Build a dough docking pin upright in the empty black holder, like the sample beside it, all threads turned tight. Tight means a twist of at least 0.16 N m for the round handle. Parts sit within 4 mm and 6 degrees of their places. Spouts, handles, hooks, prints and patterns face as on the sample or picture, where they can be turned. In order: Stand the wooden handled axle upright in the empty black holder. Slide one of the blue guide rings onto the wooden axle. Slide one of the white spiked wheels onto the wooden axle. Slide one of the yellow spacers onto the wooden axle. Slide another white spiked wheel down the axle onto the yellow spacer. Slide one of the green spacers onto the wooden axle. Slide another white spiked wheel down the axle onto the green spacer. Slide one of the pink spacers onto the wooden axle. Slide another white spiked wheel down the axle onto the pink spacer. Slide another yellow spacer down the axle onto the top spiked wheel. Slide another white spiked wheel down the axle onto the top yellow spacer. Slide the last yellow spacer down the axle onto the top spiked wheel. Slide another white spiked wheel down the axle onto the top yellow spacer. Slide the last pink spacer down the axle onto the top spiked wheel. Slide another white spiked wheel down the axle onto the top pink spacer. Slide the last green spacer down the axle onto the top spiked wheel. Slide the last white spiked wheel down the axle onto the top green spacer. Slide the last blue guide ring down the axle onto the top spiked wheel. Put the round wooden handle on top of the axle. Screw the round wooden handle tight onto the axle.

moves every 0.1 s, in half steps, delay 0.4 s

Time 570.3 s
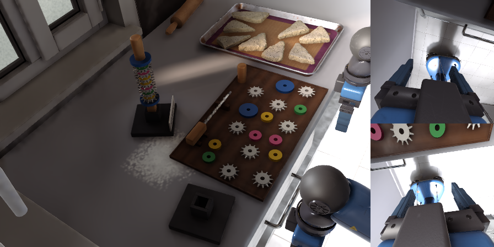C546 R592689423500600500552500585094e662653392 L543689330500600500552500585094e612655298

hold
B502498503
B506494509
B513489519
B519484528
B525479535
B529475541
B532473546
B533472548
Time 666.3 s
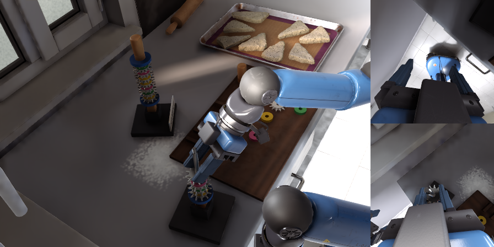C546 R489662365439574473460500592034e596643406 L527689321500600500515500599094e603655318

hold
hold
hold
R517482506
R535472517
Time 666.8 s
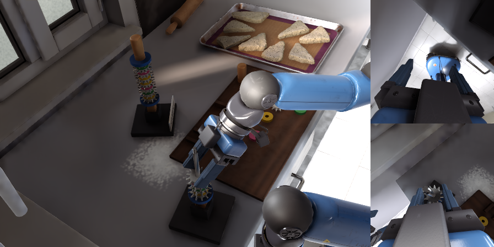C546 R489664365439574473460500592048e597643406 L527689321500600500515500599094e603655318

R548486542
R554510564
R538532577
R514548584
R500554587
R497556586
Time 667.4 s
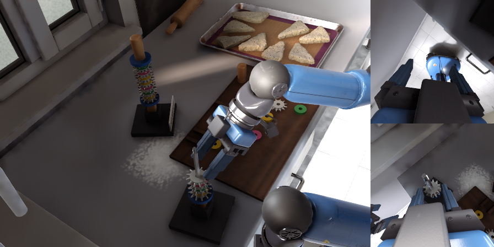C546 R495660370439574473460500592048e602647409 L527689321500600500515500599094e603655318

R499554585
R502554586
R502554586
R500558582
R499560564
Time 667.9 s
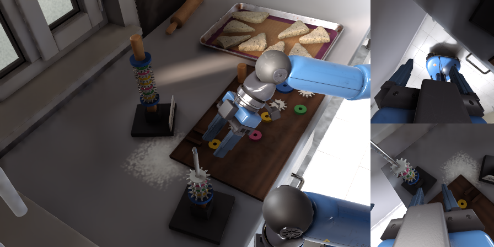C546 R500673393439574473460500591048e612653419 L527689322500600500515500599094e603655318

R500558546
R500546525
R500530509
R501514502
hold
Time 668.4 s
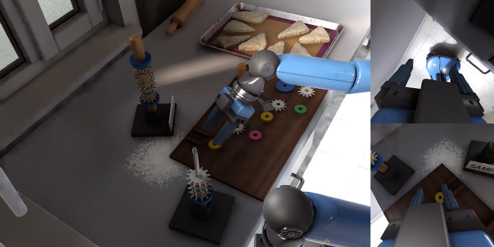C546 R500689415439574472460501591048e615654425 L527689322500600500515500599094e603655318

hold
R500510500
R500522500
R499522498
R500516500
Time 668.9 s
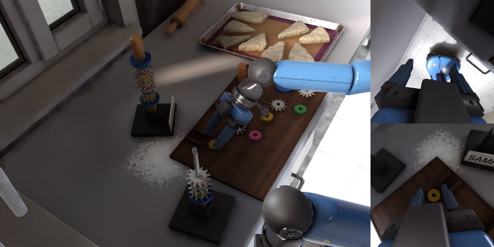C546 R500696418439574473460500592048e615654426 L527689321500600500515500599094e603655318

R502508499
hold
hold
R500500500500500500460
R500500500500500500460
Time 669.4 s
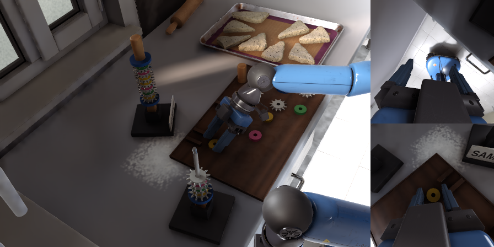C546 R500701418439574473460500592048e615654426 L527689321500600500515500599094e603655318

R500498500500500500460
hold
R500500500500500500460
R500500500500500500490
R500500500500500500490
R500500500500500500490
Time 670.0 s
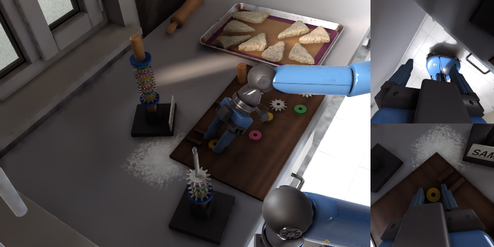C546 R500701418439574473460500592038e615654426 L527689321500600500515500599094e603655318

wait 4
R500474500
R499446494
R495426475
R492414456
R488410445
R487412439
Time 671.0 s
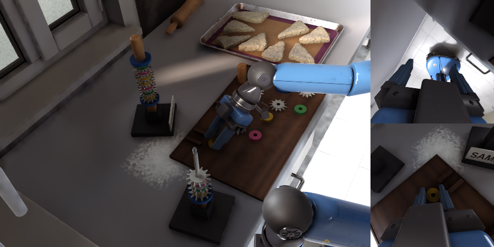C546 R500697418439574473460500592035e615654426 L527689322500600500515500599094e603655318

R486414437
R487416436
R488414438
R487414439
R486414437
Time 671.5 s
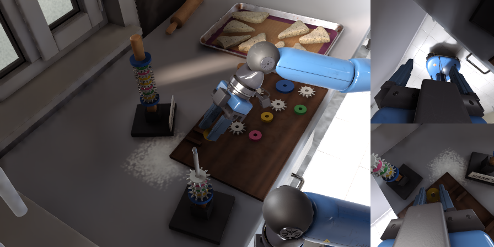C546 R497674404439574473460500592035e611652423 L527689321500600500515500599094e603655318

R487414436
R487416436
R485424433
R485452428
R484482426
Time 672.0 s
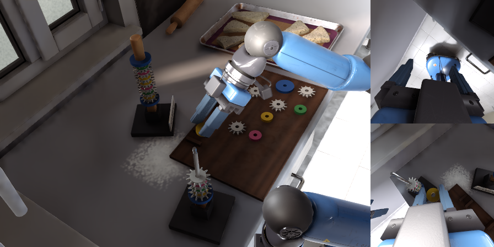C546 R493650387439574473460500592035e599646416 L527689322500600500515500599094e603655318

R490500444
R494504469
R497504486
hold
hold
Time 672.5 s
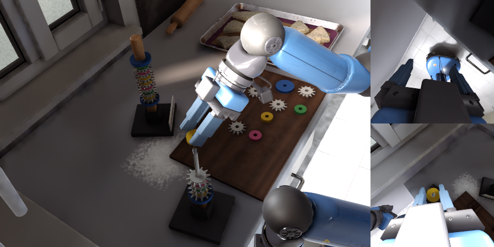C546 R489637368439575473460500592035e589637405 L527689321500600500515500599094e603655318

hold
hold
R502502499
R503506501
R501508502
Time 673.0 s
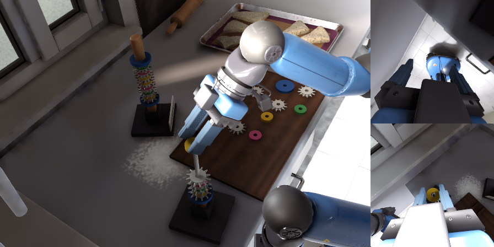C546 R489638365439574473460500592035e589636403 L527689322500600500515500599094e603655318

R500508500
R500510500
R500510500
R500510500
R501508502
R503508501
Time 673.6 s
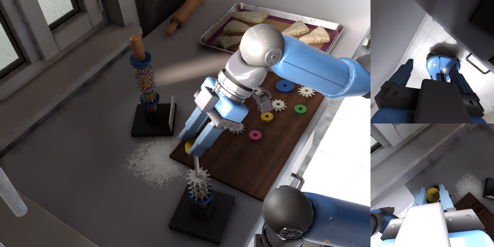C546 R489639365439574473460500592035e589637403 L527689321500600500515500599094e603655318

R502508499
R500510500
R500508500
R500504500
hold
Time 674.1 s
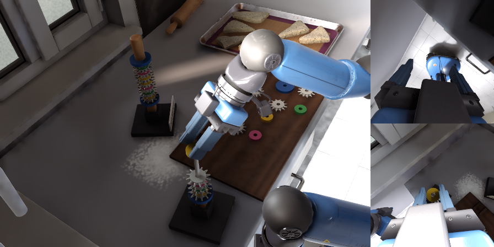C546 R489642365439574473460500592035e590638404 L527689321500600500515500599094e603655318

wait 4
R501498502
hold
hold
R502498499
hold
R500510500
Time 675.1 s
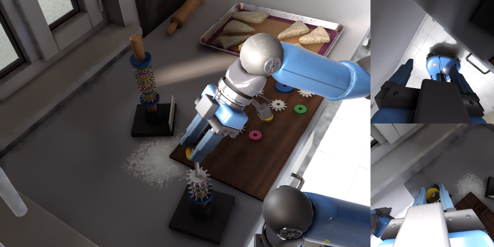C546 R489644365439574473460500592035e591639404 L527689321500600500515500599094e603655318

R500530500
R500548500
R502560499
R502558499
R500546500
R500532500
R503520501
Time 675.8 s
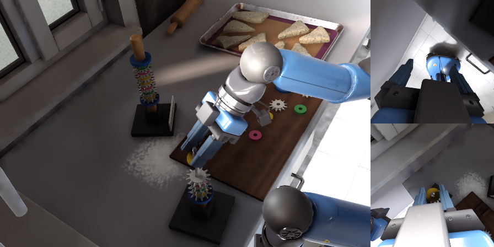C546 R489650365439574473460500592035e593640405 L527689321500600500515500599094e603655318

R503510501500500500513
hold
R500500500
hold
hold
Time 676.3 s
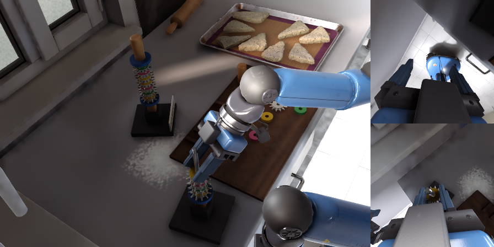C546 R489661365439574473460500592035e596643406 L527689321500600500515500599094e603655318

hold
hold
hold
R518482508
R537470518
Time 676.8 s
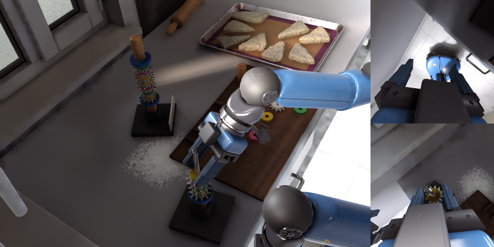C546 R489662365439574473460500592048e597643406 L527689321500600500515500599094e603655318

R555486541500502500500
R564508565500504500500
R553526583500504500500
R537540592500506500500
R527548595500508500500
R524548592500508500500
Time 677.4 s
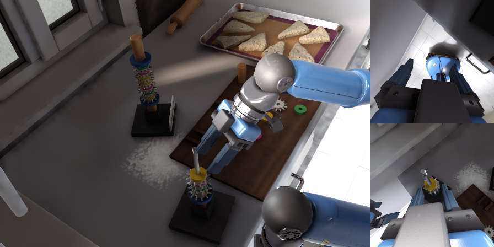C546 R498659372439574474461500592048e602647409 L527689321500600500515500599094e603655318

R525546594500508500500
R526546593502508499500
R526546593502508499500
R525546594500508500500
R525548594500508500500
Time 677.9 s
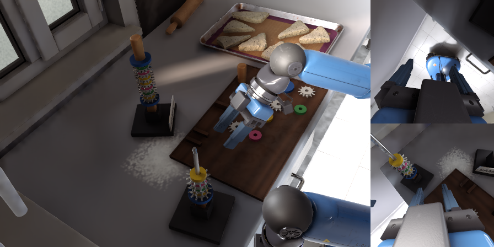C546 R507670397437574477467501594048e617655419 L527689322500600500515500599094e603655318

R524550589500506500500
R520556573500506500500
R514558554
R510548531502504499500
R505530513
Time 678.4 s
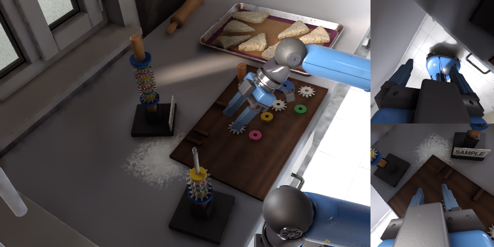C546 R514683423436574482473501596048e629658425 L527689322500600500515500599094e603655318

R501514502
hold
hold
hold
R500512500
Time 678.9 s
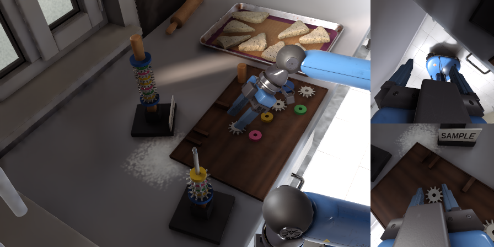C546 R517695434435575484476500597048e633658426 L527689321500600500515500599094e603655318

R500524500
R500524500
R500518500
hold
hold
R500498500501500502460
